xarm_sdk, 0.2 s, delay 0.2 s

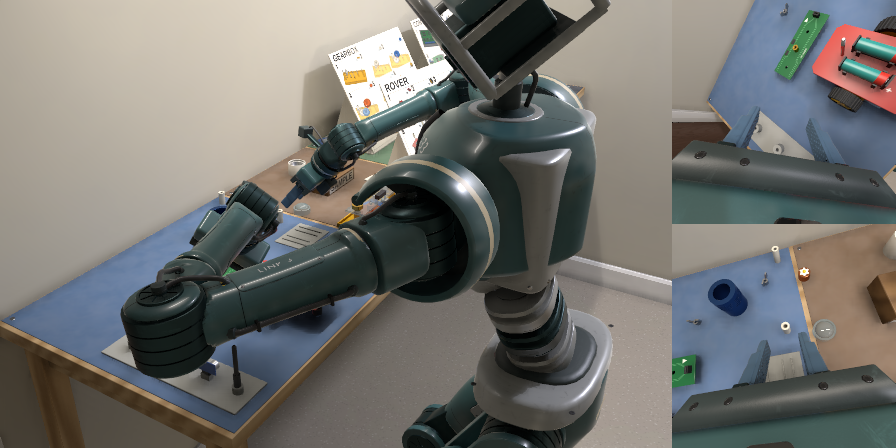R 559 -230 75, 65 0 -76, 1 -100 1, 41. L 437 177 138, 60 -19 -78, -79 -33 -52, 66. Base. Camera -257 911 745, 47 -75 -47, -85 -52 0
right.set_servo_cartesian([559.0, -230.0, 75.4, 179.3, -40.4, 1.0])
right.set_gripper_position(313)
left.set_servo_cartesian([436.5, 176.9, 138.4, -146.3, -20.4, -80.2])
left.set_gripper_position(508)
base.move(0.0, 0.0, 0.0)

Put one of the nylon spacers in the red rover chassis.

right.set_servo_cartesian([566.4, -231.1, 66.8, 179.8, -40.8, 0.5])
left.set_servo_cartesian([460.1, 231.5, 137.0, -168.9, -40.4, -39.6])
base.move(0.0, -0.1, 0.0)
